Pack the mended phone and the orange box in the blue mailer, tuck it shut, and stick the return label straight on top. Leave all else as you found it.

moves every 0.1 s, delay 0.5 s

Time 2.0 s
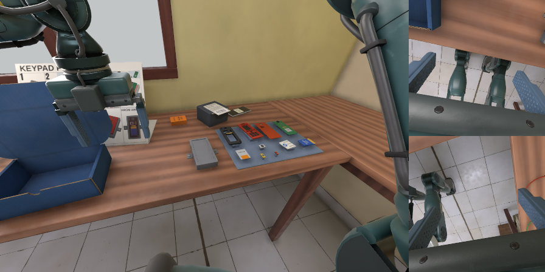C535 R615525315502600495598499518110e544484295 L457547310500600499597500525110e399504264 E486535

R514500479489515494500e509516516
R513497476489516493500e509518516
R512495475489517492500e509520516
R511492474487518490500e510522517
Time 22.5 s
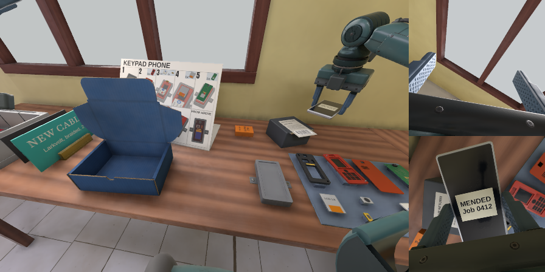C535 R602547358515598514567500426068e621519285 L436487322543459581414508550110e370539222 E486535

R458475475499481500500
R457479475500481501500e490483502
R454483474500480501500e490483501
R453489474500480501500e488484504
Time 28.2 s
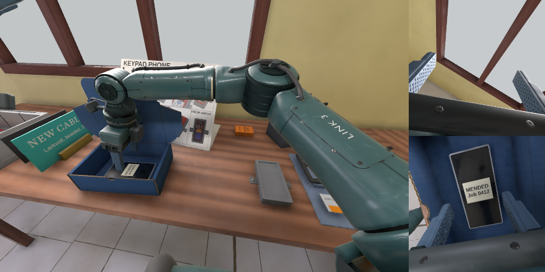C535 R449571323479598502507500600069e538516315 L436487322543459581414508550110e371539223 E486535

R554497511e551502495
R553502519499501499500e548507494
R550505525e543511493
R547507530499501499500e538513493
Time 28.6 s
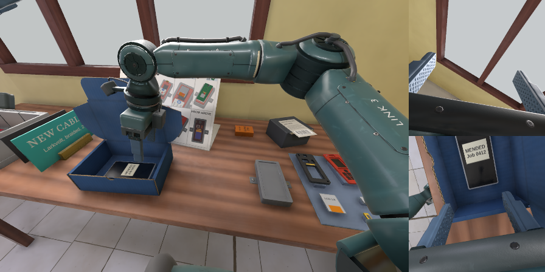C535 R469561319479598502507499600069e559511317 L436487322543459581414508550110e370539223 E486535

R544507533500501499500e532514493
R542508537e526512493
R541509539500501499500
R539509540
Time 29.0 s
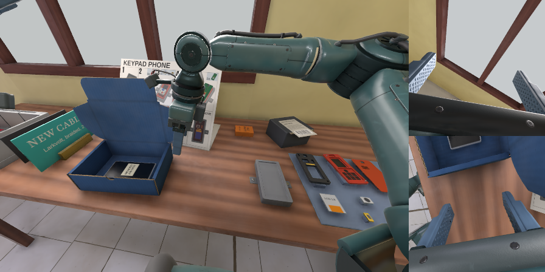C535 R492560326479598502508500600069e580514314 L436487322543459581414508550110e370539223 E486535

R538510540500502500500
R537510541
R537511542e504507500
R536511542501501499500
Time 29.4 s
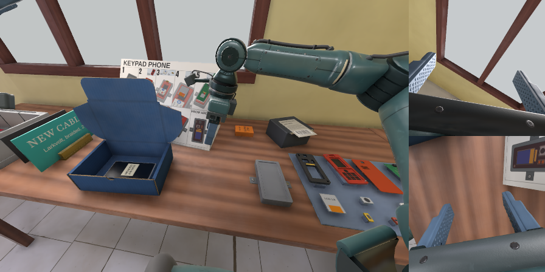C535 R511563341480598502509500600069e593519311 L436487322543459581414508550110e370539223 E486535

R535511541
R532512539
R528513535
R521511527
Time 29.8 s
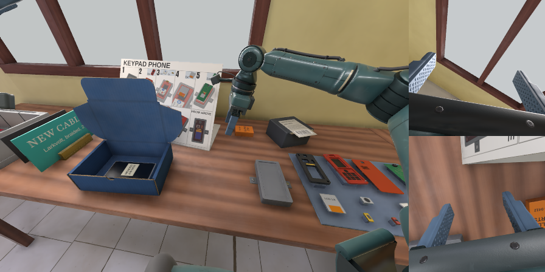C535 R527567359479598502511501599069e596524311 L436487322543459581414508550110e370539223 E486535

R513508517
R506504509
hold
hold
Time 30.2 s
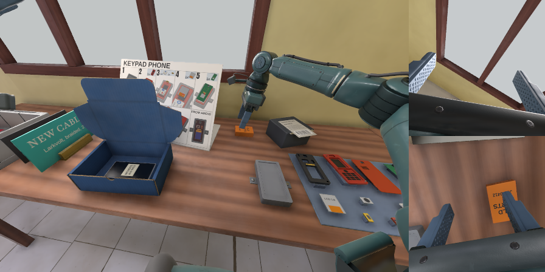C535 R541572376480598502511500599069e594528313 L436487322543459581414508550110e370539222 E486535

hold
hold
R499509499
R498520498500501500497e502505501
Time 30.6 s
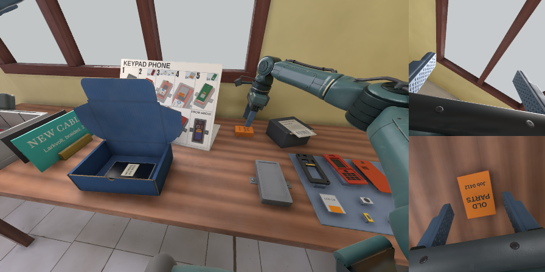C535 R546575383480598502511500599069e591529314 L436487322543459581414508550110e370539222 E486535

R499528498e503507500
R499528498500501500497
R500522499
R500512500
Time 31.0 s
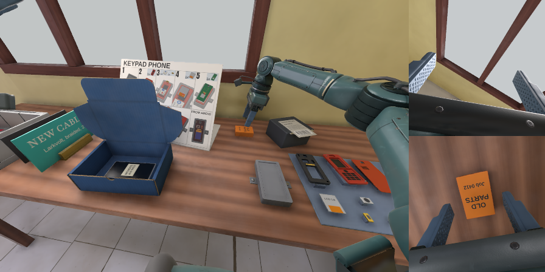C535 R546575383480598503512499599069e592530314 L436487322543459581414508550110e370539223 E486535

R500505500
hold
R500500500
R500500500500500500497
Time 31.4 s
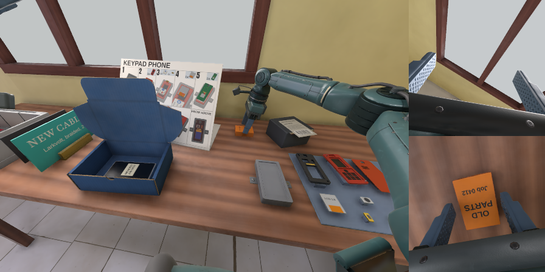C535 R545586382480598503513500599064e593533314 L436487322543459581414508550110e370539223 E486535

hold
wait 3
R500500500500500500497
hold
R500500500500500500497
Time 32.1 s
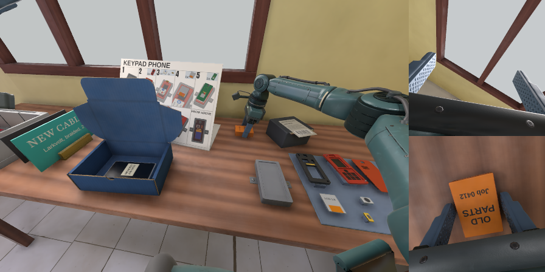C535 R545589382480598503513500599064e593534314 L436487322543459581414508550110e370539223 E486535

hold
R500500500500500500497
hold
R500500500500500500497
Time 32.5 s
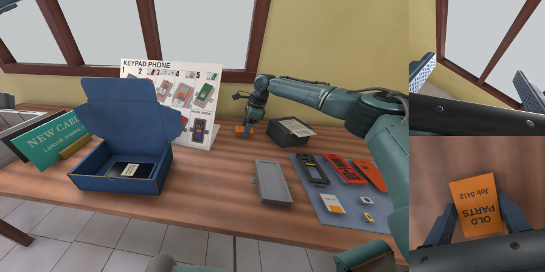C535 R545589382480598503513500599058e593534314 L436487322543459581414508550110e370539223 E486535

hold
R500500500500500500497
R500500500500500500497
hold
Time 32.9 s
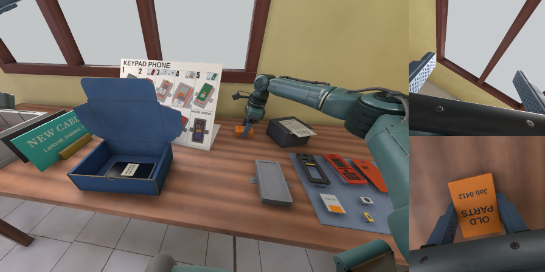C535 R545589382480598503513500599051e593534314 L436487322543459581414508550110e370539223 E486535

R500500500500500500497
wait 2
R500496500
R500490500
R500479500
R499471500
R499472500
R500479500
R501488500
hold
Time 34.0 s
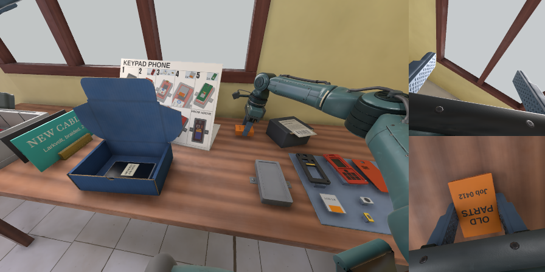C535 R546586382480598503513500599051e593532314 L436487322543459581414508550110e370539223 E486535

hold
hold
R500499500 L500498500
R500495500e499492500 L500494500e500494500
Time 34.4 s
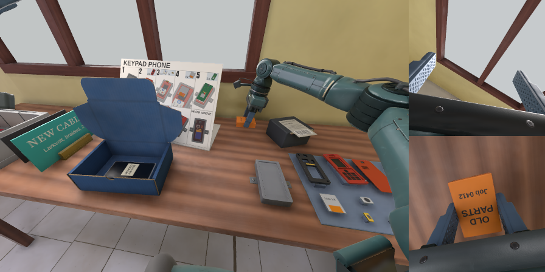C535 R545575382480598503513500599051e592529314 L436487322543459581414508550110e370539223 E486535

R499488500e499485500 L500489500e500488500
R500482500e499481500 L500482500e499482501
R500477500e499480501 L500477500e500479501
R500476500e499480501 L500476500e500477500
R500478500e499480501 L500478500e500479500
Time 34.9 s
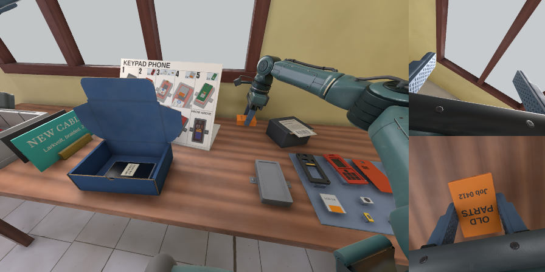C535 R546575382480598503513500599051e592528314 L436486322543459581414508550110e370538223 E486535

R500482500e499481500 L500482500e499481500
R500485500e500483500 L500485500e500484500
R500485500e500484501 L499484500e500485499
R500483500e500483501 L500483500e500483500
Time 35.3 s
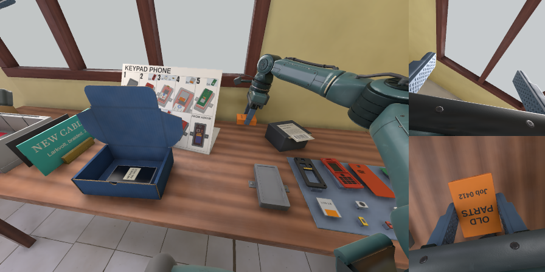C535 R545573382480598503513500599051e592526314 L436485322543459581414508550110e371536223 E486535

R500481500e500481500 L500481500e500481500
R500480500e500481500 L500480499e500481500
R500481500e500481500 L500481500e500481500
R500481500e500481500 L500482500e500481500
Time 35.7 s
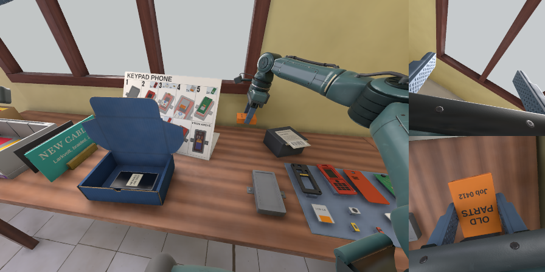C535 R545573382480598503513500599051e591526314 L436485322543459581414508550110e371536223 E486535

R500480500e500480500 L500480500e500480500
R500480500e500481500 L500481500e500481500
R500482500e500481500 L500481500e500481500
R500482500e500481500 L500482500e500481500
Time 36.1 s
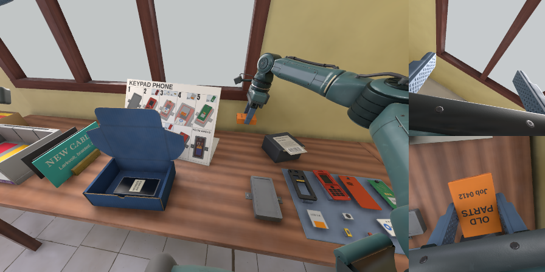C535 R545573382480598503513500599051e591526314 L436485322543459581414508550110e371536223 E486535

R500481500e500481500 L500481500e500481500
R500481500e500481500 L500481500e500481500
R500484500e500482500 L500483500e500483500
R500489500e500484501 L500489500e499487500
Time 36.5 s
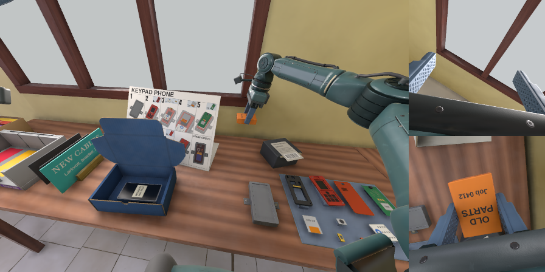C535 R545573382480598503513500599051e591526314 L436485322543459581414508550110e371536223 E486535

R500495500 L500496500
hold
R500500500
hold
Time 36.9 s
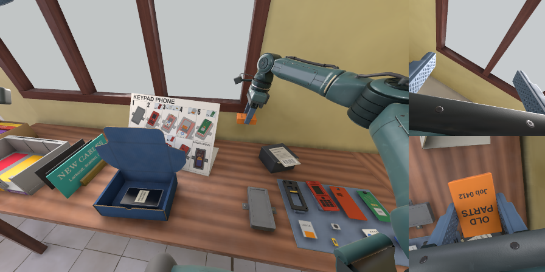C535 R545573382480598503513500599051e592526314 L436485322543459581414508550110e371537223 E486535

hold
hold
B499503497
B496507493
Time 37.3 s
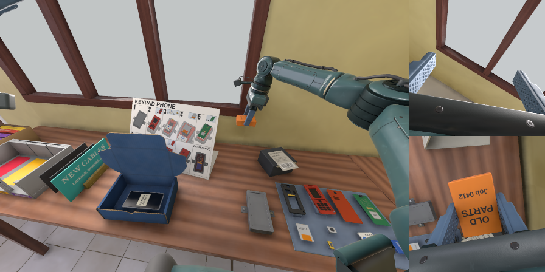C535 R545575382480598503513500599051e592528314 L436487322543459581414508550110e370539223 E486535

B493513487
B491519481
B489525476
B488529473
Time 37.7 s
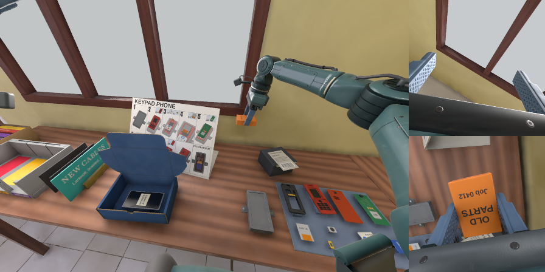C535 R545575382480598503513500599051e592528314 L436487322543460581414508550110e370539222 E486535

B486532470
B485534467
B484536464
B484537463
